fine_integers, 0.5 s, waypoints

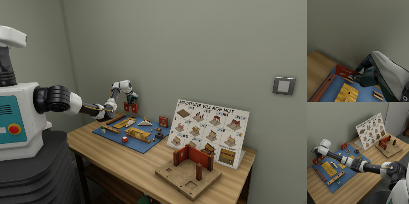R 642 -500 139, 17 19 -97, 76 -65 0, 0, tips 15 37 124, 16 54 126, 7 44 65, -10 41 58, -22 41 53. Base. Camera -846 -504 665, 94 -12 -33, -14 -99 -5
64180,-50016,13910,-27424,-12584,-3578,0,1482,3735,12442,1629,5384,12557,662,4403,6514,-978,4099,5817,-2159,4089,5272,0,0,0

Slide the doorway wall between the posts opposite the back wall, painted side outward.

58367,-46152,20296,-23698,-17742,-3107,42,1523,4509,12200,1759,4637,12310,661,4484,6468,-1063,4167,5750,-2133,4091,5258,6,3,2
